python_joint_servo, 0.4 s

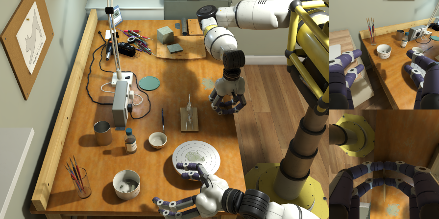R joints 68 38 -82 135 74 -98 96, 416 -174 15, 0 0 -100, 100 -4 0, 0, tips 29 -12 210, 29 10 210, -29 13 211, -29 -13 211. L joints 20 48 -10 113 -108 52 -105, 807 365 193, 70 -59 -41, -64 -77 0, 151, tips 29 88 234, 29 -89 234, -29 -88 234, -29 89 234. Torso joints 590. Camera 944 1108 1387, -11 -70 -71, -99 16 -1
right.servo_j([1.188, 0.671, -1.423, 2.357, 1.287, -1.711, 1.680])
right.gripper.move(0.000)
right.move_thumb(0.029, -0.012, 0.210)
right.move_index(0.029, 0.010, 0.210)
right.move_middle(-0.029, 0.013, 0.211)
right.move_ring(-0.029, -0.013, 0.211)
left.servo_j([0.355, 0.840, -0.179, 1.980, -1.884, 0.910, -1.827])
left.gripper.move(0.151)
left.move_thumb(0.029, 0.088, 0.234)
left.move_index(0.029, -0.089, 0.234)
left.move_middle(-0.029, -0.088, 0.234)
left.move_ring(-0.029, 0.089, 0.234)
torso.move(0.590)

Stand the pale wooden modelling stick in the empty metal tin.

right.servo_j([1.255, 0.663, -1.343, 2.369, 1.406, -1.756, 1.705])
right.move_thumb(0.029, -0.012, 0.209)
right.move_index(0.029, 0.009, 0.210)
right.move_middle(-0.029, 0.010, 0.210)
right.move_ring(-0.029, -0.010, 0.210)
left.move_index(0.029, -0.088, 0.234)
left.move_ring(-0.029, 0.088, 0.234)
